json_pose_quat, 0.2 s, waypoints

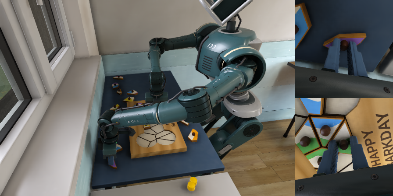R 371 108 47, 0 -1 -100, -100 1 0, 22. L 569 384 28, 10 1 -99, -13 99 0, 14. Base. Camera 397 887 656, 2 -84 -55, -100 0 -4
{"right": {"position": [0.371, 0.108, 0.047], "rotation": [0.002, 0.704, -0.711, 0.003], "gripper": 0.022}, "left": {"position": [0.569, 0.384, 0.028], "rotation": [0.051, -0.065, 0.997, 0.001], "gripper": 0.014}, "base": [0.000, 0.000, 0.000]}

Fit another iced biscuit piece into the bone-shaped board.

{"right": {"position": [0.376, 0.103, 0.072], "rotation": [0.002, 0.708, -0.706, 0.002], "gripper": 0.028}, "left": {"position": [0.567, 0.379, 0.065], "rotation": [0.053, -0.050, 0.997, 0.000], "gripper": 0.011}}
